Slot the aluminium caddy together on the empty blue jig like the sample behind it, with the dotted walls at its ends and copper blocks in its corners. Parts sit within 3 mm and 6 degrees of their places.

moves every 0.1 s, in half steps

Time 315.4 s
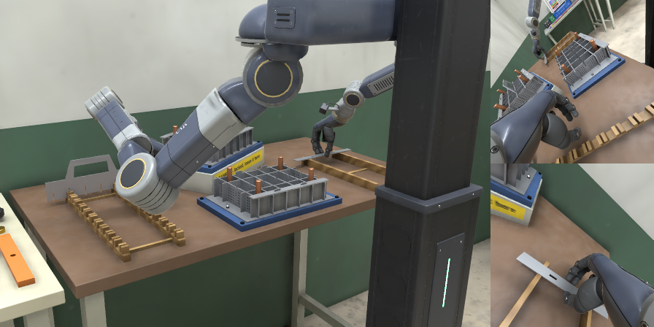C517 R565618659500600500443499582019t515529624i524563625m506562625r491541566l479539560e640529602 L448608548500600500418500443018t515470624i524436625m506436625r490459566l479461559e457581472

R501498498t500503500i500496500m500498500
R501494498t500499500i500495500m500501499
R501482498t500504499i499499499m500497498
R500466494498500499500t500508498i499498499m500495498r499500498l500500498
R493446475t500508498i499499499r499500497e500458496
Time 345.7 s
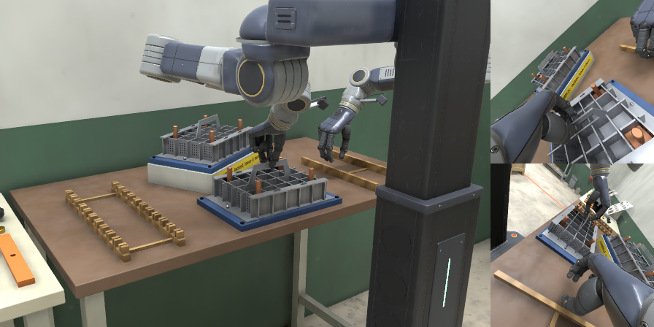C517 R567608612500600500418500443032t515523624i524570625m506571625r490540566l478539560e651541592 L518599566498600507551507414000t515462624i522447625m505448625r490459561l481466562e458530529

L499498497t500502500i500497500m501497500l501500500
L499484497t500503500i500496500m500496500
L496468494t500507500i500491500m500489500r500500501l500499500
L475454481498508499500t500516500i500483500m500482500r500500502l499498499
L450450468498516499500t500522501i501477501m500476500l499498500e443450413
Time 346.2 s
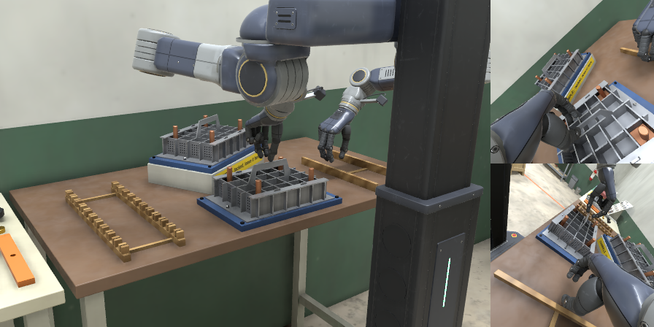C517 R567608612500600500418500443032t515523624i524570625m506571625r490540566l478539560e651541592 L514592564498600506548506412024t515473624i522434625m506434625r490459562l480465561e454526525

L427464456498522499500t500518501i501481501m501481500r500500502l499497498e427450365
L414484446497526501500r500500502e431462330
L413494444497526501500r500500502l500497499
L418494448496526498500r500500502e474492298
L415494449496526498500t501501500r500500502l500499500e502516290
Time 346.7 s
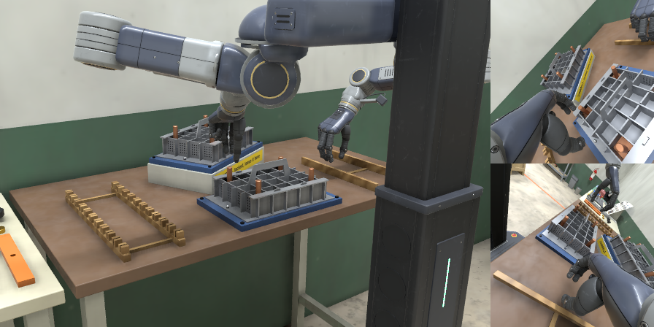C517 R567608612500600500418500443032t515523624i524570625m506571625r490540566l478539560e651541592 L492588550500600503525503403054t514488625i523419626m507419625r490459565l479461560e440517479

L411492448498526499500i500499500e533498303
L413492448497526501500e552470340
L417494450497526501500e559476375
L420494453497524501500e556488404
L422494454497524501500e548504422
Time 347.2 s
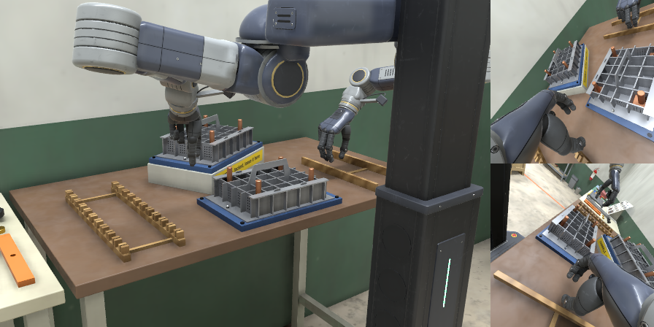C517 R567608612500600500418500443032t515523624i524570625m506571625r490540566l478539560e651541592 L471587538500600501505501400054t515488625i523418626m507419625r490459566l479461560e452514439

L431494458498524499500e536526441
L450494468500518500500e522532464
L470496479500512500500e511524479
L488498488
hold
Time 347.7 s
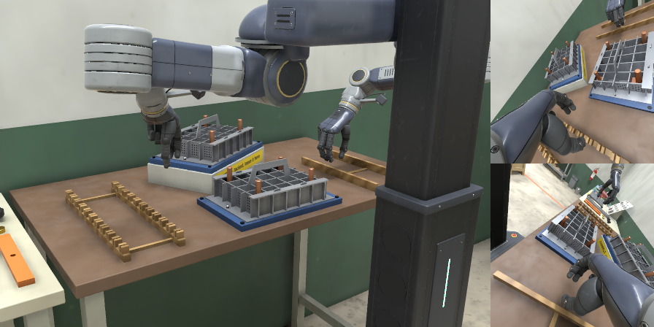C517 R567608612500600500418500443032t515523624i524570625m506571625r490540566l478539560e651541592 L459585531500600500491501400054t515488625i523418626m507419625r490459566l479461560e458520429

hold
hold
hold
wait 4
L502500501
hold
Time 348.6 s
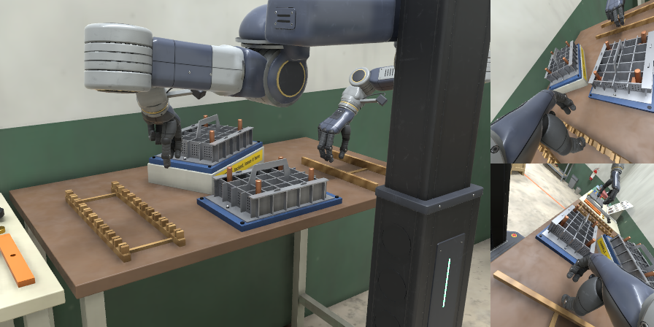C517 R567608612500600500418500443032t515523624i524570625m506571625r490540566l478539560e651541592 L459586531500600500491500400054t515488625i523418626m507419625r490459566l479461560e458520429

hold
hold
hold
hold
hold
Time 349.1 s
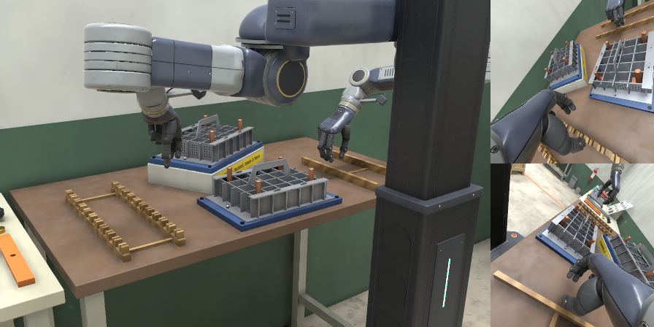C517 R567608612500600500418500443032t515523624i524570625m506571625r490540566l478539560e651541592 L459586531500600500491500400054t515488625i523418626m507419625r490459566l479461560e458520429

hold
hold
hold
hold
hold
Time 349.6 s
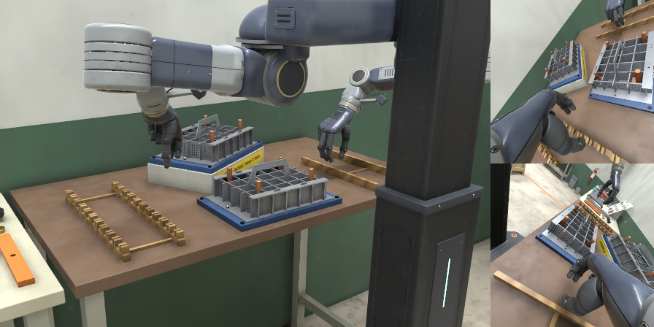C517 R567608612500600500418500443032t515523624i524570625m506571625r490540566l478539560e651541592 L459586531500600500491500400054t515488625i523418626m507419625r490459566l479461560e458520429

done
